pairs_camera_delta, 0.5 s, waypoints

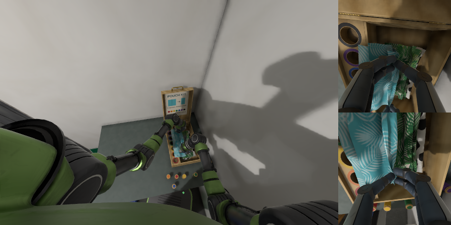R 127 310 916, 4 57 82, 99 -16 6, 0, tips 0 -8 145, 12 6 145, -12 6 145. L 96 162 1020, 4 57 82, 99 -16 7, 0, tips 0 8 144, 12 -5 144, -12 -6 145. Base. Camera 1016, 0 -58 -82

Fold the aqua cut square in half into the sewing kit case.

R: position x=+33 y=+13 z=+27 rotation rx=+0.3 ry=+2.7 rz=-1.9 thumb thumb_x=+0 thumb_y=+2 thumb_z=-1 index index_x=+0 index_y=-2 index_z=-1 middle middle_x=+0 middle_y=-2 middle_z=-1 | L: position x=+34 y=+12 z=+27 rotation rx=+0.6 ry=+2.8 rz=-1.9 thumb thumb_x=+0 thumb_y=-2 thumb_z=-1 index index_x=+0 index_y=+1 index_z=-1 middle middle_x=+0 middle_y=+2 middle_z=-1 | base forward=+0 left=+0 turn_left=+0.0
